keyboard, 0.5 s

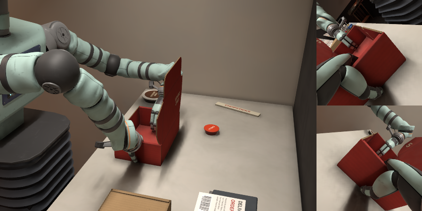R -69 652 956, 6 98 17, 30 -18 94, 7, tips 13 30 104, 18 49 104, 3 50 104. L -3 654 1160, -2 100 -6, 35 6 93, 41, tips 14 -13 104, 18 -66 105, 4 -67 105. Base. Camera 1467, 0 44 90, 100 0 0

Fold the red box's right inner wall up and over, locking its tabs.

R> d1 r8 w2 k5 q1 j2 x1 thumb 0 -5 2 index 0 1 1 L> a1 thumb 1 1 0
